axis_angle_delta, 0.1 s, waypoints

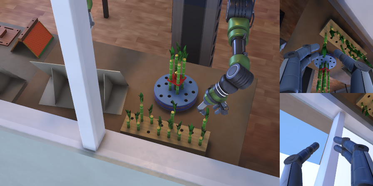R 694 -249 549, 64 11 -76, -53 79 -32, 34, tips 0 -26 146, 12 25 147, -12 25 147. L 660 296 287, -13 -11 -98, 64 -77 0, 34, tips 0 26 145, 12 -25 146, -12 -25 146. Base. Camera 1700 464 1602, -59 -27 -76, -39 92 -2

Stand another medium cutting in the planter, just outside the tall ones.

right position: 0.1 -0.1 0.0; rotation: -0.35 0.72 0.60 0.2; gripper: 3.4; thumb: 0.0 0.0 0.0; index: 0.0 0.0 0.0; middle: 0.0 0.0 0.0
left position: -0.9 -0.4 -7.0; rotation: 0.69 -0.26 -0.68 0.4; gripper: 3.0; thumb: 0.0 -0.2 0.0; index: 0.0 0.1 0.0; middle: 0.0 0.0 0.0
base: 0.0 0.0 0.0
